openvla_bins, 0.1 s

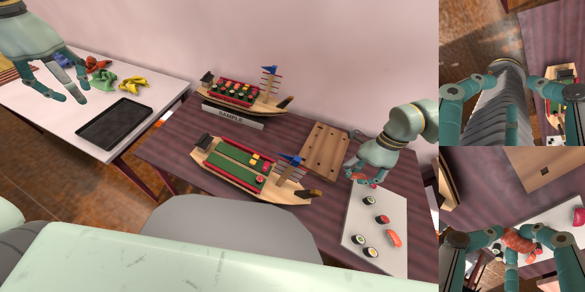R 475 103 555, -2 72 69, 99 12 -9, 25, tips 0 -21 146, 18 10 147, -18 10 147. L -341 -126 375, 0 59 81, 20 -79 58, 46, tips 0 31 146, 27 -16 147, -27 -16 147. Base. Camera 662, -1 -59 -81

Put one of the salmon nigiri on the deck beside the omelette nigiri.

125 126 128 128 129 128 19 128 128 128 128 128 128 128 128 128 124 127 130 128 129 128 83 128 128 128 128 128 128 128 128 128 130 133 127
